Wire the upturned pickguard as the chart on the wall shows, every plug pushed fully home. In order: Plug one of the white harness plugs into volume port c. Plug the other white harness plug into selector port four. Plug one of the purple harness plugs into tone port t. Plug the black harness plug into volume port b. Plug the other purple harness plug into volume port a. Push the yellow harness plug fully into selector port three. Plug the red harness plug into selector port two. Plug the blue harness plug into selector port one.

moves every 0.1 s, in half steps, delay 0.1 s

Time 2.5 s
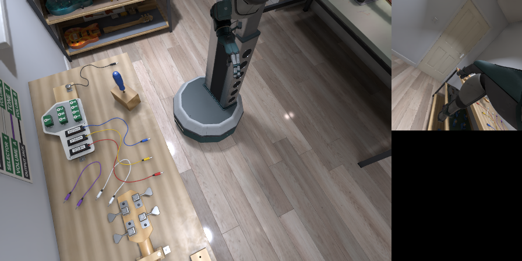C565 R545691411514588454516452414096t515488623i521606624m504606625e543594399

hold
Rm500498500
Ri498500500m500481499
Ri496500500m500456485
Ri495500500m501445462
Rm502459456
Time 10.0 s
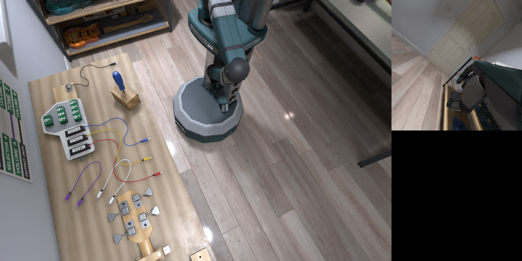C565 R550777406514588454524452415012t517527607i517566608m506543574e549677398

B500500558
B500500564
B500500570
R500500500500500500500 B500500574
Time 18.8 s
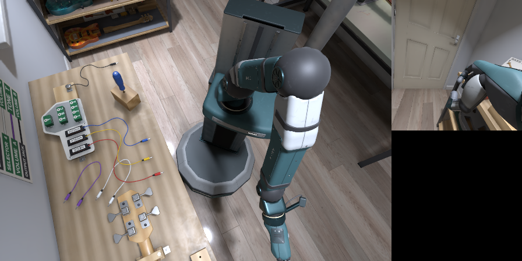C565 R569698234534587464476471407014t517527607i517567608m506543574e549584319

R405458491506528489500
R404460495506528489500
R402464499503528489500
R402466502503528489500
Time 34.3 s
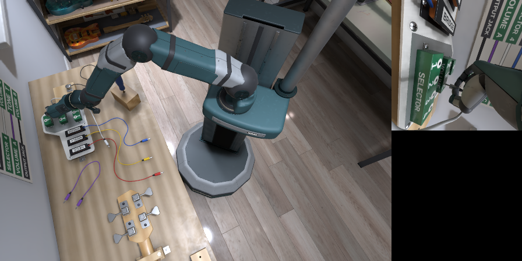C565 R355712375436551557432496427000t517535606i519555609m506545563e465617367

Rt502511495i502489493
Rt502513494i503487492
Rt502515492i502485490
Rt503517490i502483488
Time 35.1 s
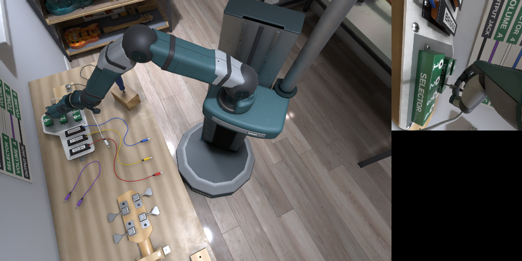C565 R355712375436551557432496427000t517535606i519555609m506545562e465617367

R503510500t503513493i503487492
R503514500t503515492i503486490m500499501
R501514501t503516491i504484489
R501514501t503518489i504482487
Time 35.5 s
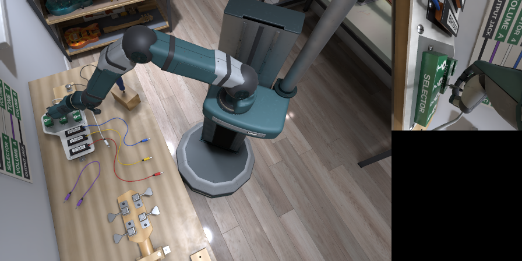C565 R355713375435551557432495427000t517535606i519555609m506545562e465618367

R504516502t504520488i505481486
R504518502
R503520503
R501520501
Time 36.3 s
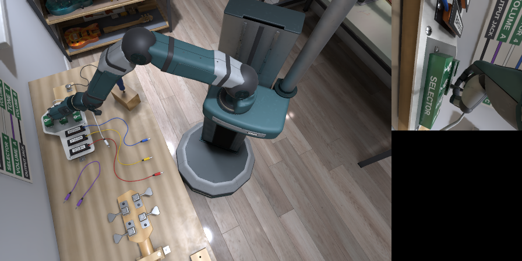C565 R355715375435551557432495427000t516536606i518555609m506545563e464619367

R504506502t503514492i503485490
R504500502t501504498i501495498
Rt500498500i500501500
R503500500t499496500i499503500
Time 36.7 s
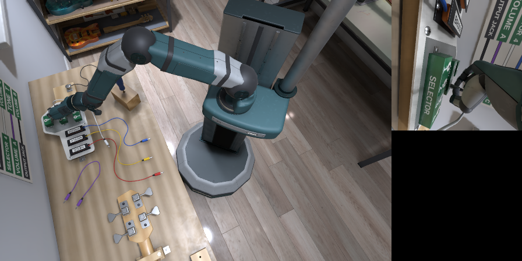C565 R355715375436551557432495427000t516536606i519556609m506545563e465618367

R501500501t500494500i499506499
Rt500492500i499509498m500499505
Rt501496500i499509498m500499506
Ri499504499m500500506
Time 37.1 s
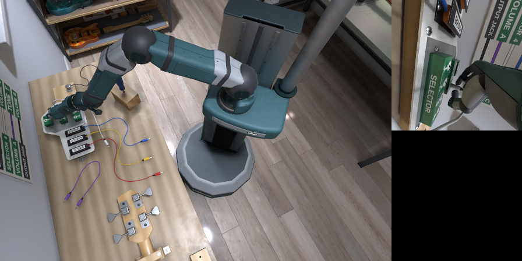C565 R356715375436551557432496427011t516529606i517565608m506544567e465618367

R501500499i500499500m500500506
R509496492t501501500m500500505
R519490482500498500500m500500504
R529484475500496500500
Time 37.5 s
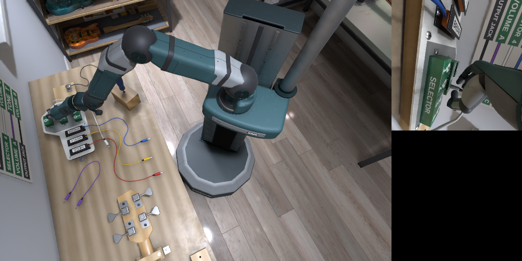C565 R358714373435552556433496426010t517529606i517565608m506544573e466616367

R537478470500494500500
R548472463499494499500
R558470459497494494500
R569482456495494491500
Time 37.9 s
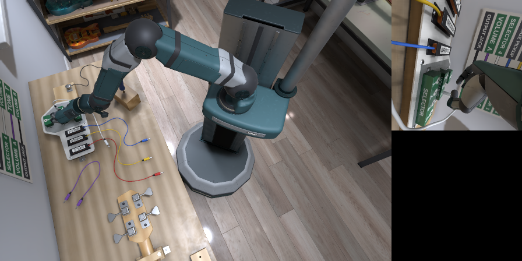C565 R368708365434553553436496423010t517529606i518565608m506544574e471606363

R578500451493494490500
R580514451493494487500
R582522452493494487500
R580528454495494489500
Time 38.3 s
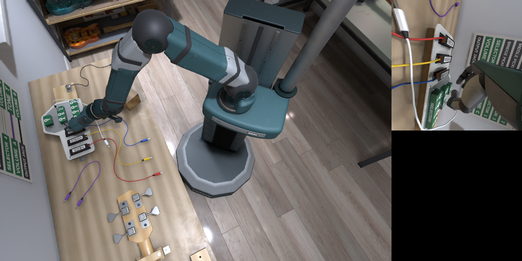C565 R386710355436561547439497421010t517529606i518565608m506544574e477599359

R576532455495494489500
R569534459495494489500
R559534466496496490500
R549534470496496490500
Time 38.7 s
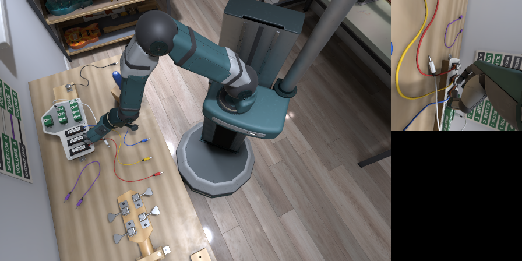C565 R401718346439567542442499418010t517529606i518565608m506544574e479598355

R540532475496496493500
R527532482497498494500
R517530489
R506518494
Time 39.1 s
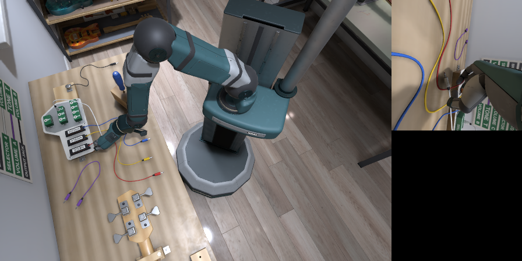C565 R407724342441570540444500417010t517529606i518565608m506544574e477600352

R503506497
hold
hold
Rt500498500i500502500
R500502500499502496500
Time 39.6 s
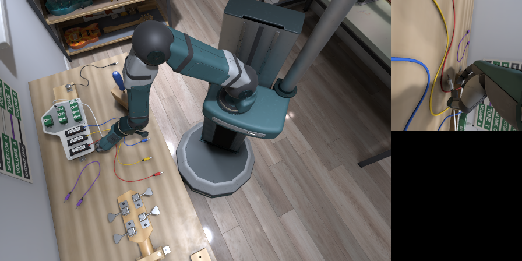C565 R408725342441570540444500417010t517529606i518565608m506544574e477601352

R500502500496504493500
R499502499494504494500
R499504499494504494500
R500506500496504493500
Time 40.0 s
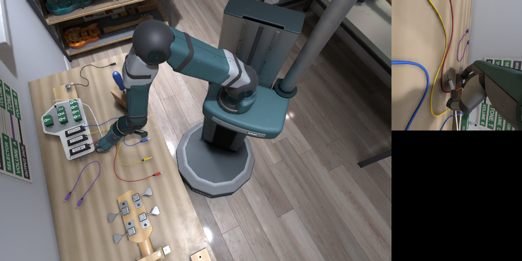C565 R408726342445574539442500419012t517528606i518567608m506544574e477601352

R500508500
R500508500499502499500
R501510499499502499500
R500510500
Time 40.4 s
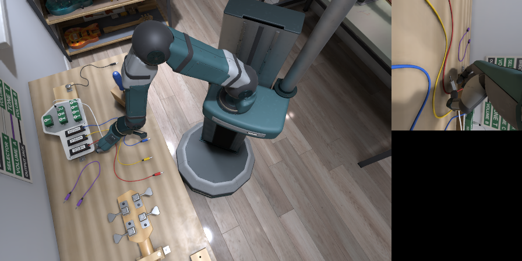C565 R408728342448576539440500420012t517528606i518567608m506544574e476601352

R500508500
R500506500
hold
hold
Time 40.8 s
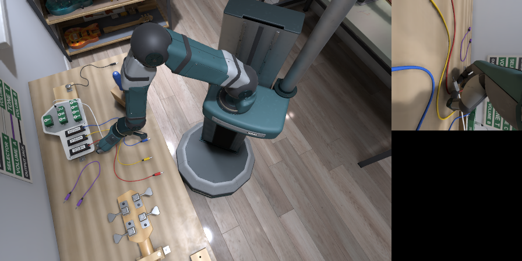C565 R408730342449576539440500420012t517528606i518567608m506544574e476603352

hold
Rt500504501i500495500
hold
Rt500504500i500495500
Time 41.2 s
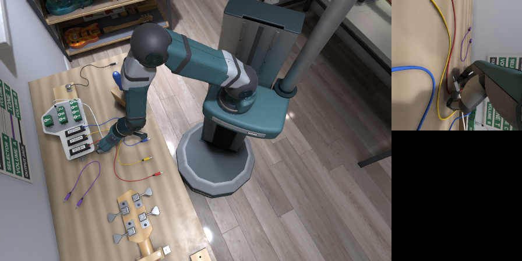C565 R408729342449576539440500420010t517529606i518564608m506544574e476603352

Ri501495500
Ri501495500
Rt500498500i500495500
Rt500497500i500495500
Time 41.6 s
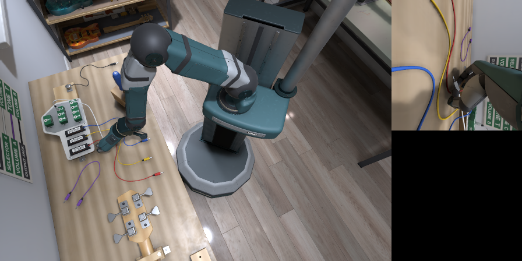C565 R408729342449576539440500420004t517532606i519559608m506544574e476603352

Rt500497500i500495500
Ri501495499
Ri501495499
Rt501502500i501498499
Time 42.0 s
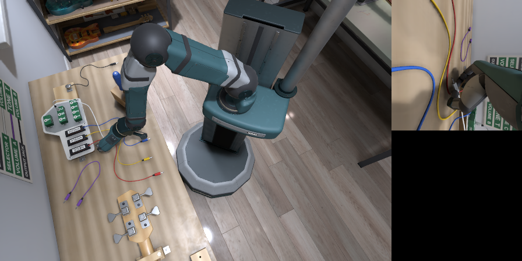C565 R408729342449576539440500420005t517529606i519553608m506544574e476603352

Rt501506498i501496497m500500498
Rt501510496i501493495m500500497
Rt501509496i501492495m500500497
Rt501508496m500500497
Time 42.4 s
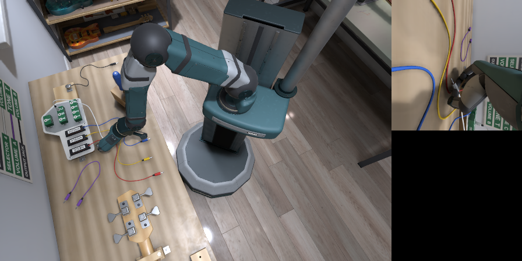C565 R408729342449576539440500420001t518533606i519553607m506544572e476603352

Rt501508496i502491495m500500497
Ri502490495m500500497
Rm500500497
hold
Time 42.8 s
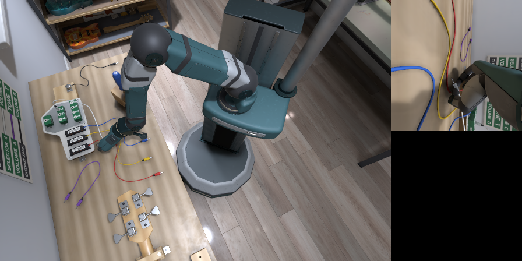C565 R408729342449576539440500420000t518534607i519554608m507544568e476602352

Ri502489494m500500497
hold
R500500500496504496500t501508495m500500497
R501500501490510490500
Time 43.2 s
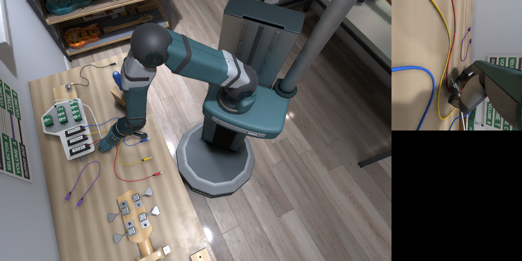C565 R408729342450578539439500421000t518534607i520553609m507544565e476602352

R503498503488516484500
R503498506483520480500
R503498506481524480500
R506498506481524483500
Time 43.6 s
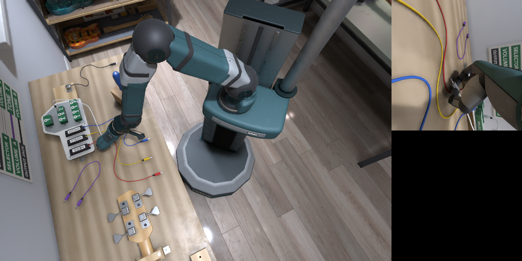C565 R409730342467588535428500431000t518534607i520553609m507544563e477600353

R506498506481526483500
R504500504479526484500
R504500504479528487500
R507500504480528488500
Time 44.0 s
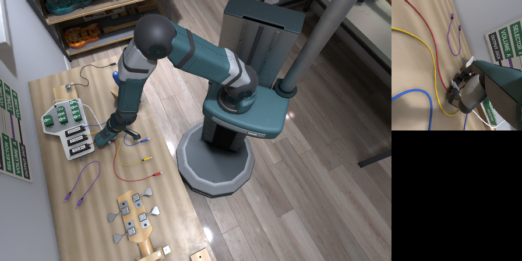C565 R411730343484595526415500447000t518534607i520553609m507544563e478599355

R508500506480528488500
R507500504480528491500
R507500504479530492500
R507500504479530492500
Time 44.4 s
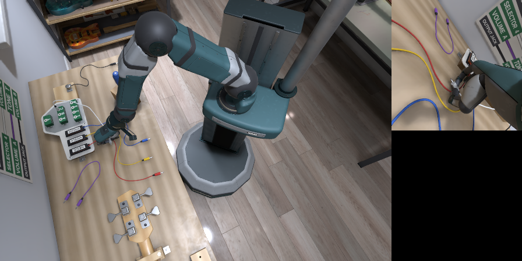C565 R413730344495599513406500467000t518534607i520553609m507544563e479598356

R507500504480530494500
R510500504479530495500
R510500504480530497500
R508500503479528498500
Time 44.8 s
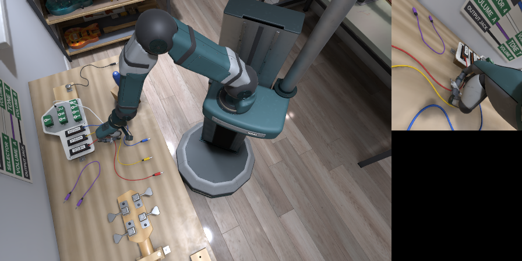C565 R415730344500600497401500489000t518534606i520553609m507544563e479597357

R507500502480528500500
R510500502479530501500
R510500502477530502500
R508502500477528502500
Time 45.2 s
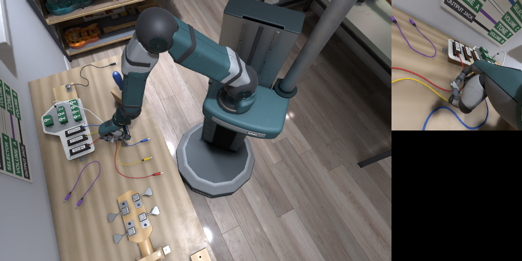C565 R417730343497598481401500511000t517534606i520553609m507544563e479597358

R507502499477528502500
R507502499477528505500
R508502500477526508500
R507502499476526509500
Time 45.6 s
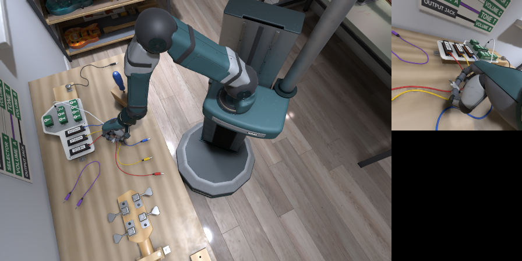C565 R418730343488593465405500532000t517534606i520554609m507544563e478598358

R507502499476524509500
R507502499476522512500
R506504497477520511500
R506504497480516511500
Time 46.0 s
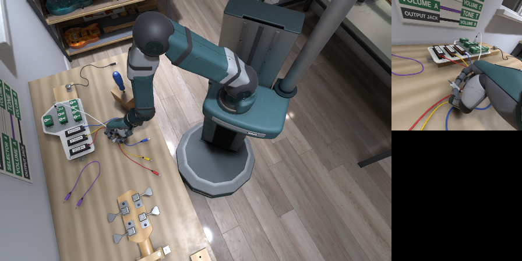C565 R419730342474584452412500548000t517534606i520554609m507544563e476601358

R504504499486510508500
R501502499
hold
R501502499500500500500
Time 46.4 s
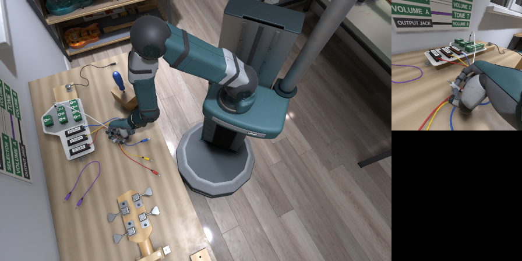C565 R419729342469580449414500552000t517534606i520554609m507544563e475602358

hold
R500502500
hold
hold
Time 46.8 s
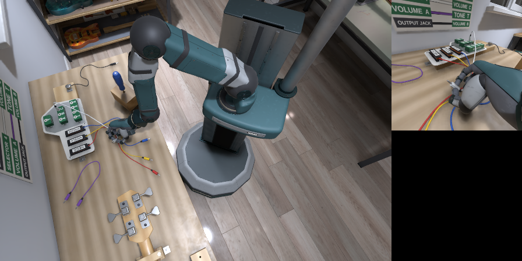C565 R419730342469580449414500552000t517534606i520554609m507544563e475602358

hold
hold
hold
hold
hold
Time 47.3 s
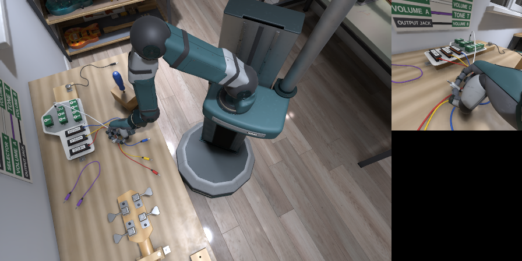C565 R419730342469580449414500552000t517534606i520554609m507544563e475602358

hold
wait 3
R499502499499500501500
R494504500496504504500
R493504501491506505500
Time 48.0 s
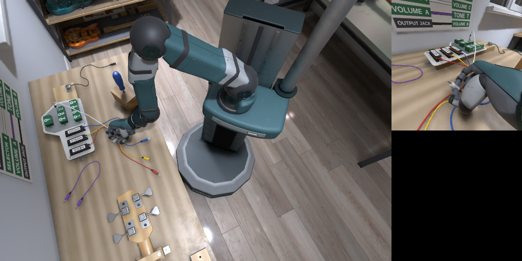C565 R419730342467579448415500553000t517534606i520554609m507544563e474603358

R490504501491508505500
R487506501490508507500
R489506503490508507500
R490504501490506507500
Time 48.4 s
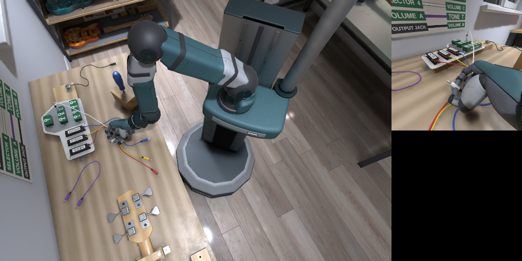C565 R416730342461573444418500558000t519534606i520554609m507544563e472606358

R493504501494504506500
hold
hold
hold
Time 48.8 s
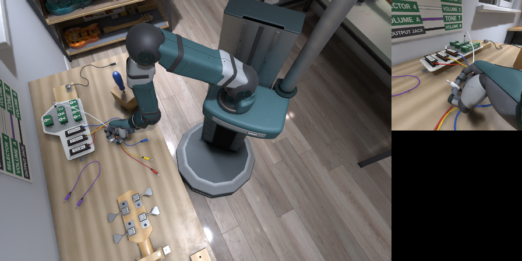C565 R416730342458571443419500559000t519534606i520554609m507544563e471608358

hold
R499502499
hold
R497496500t500513494i502484490m500501500
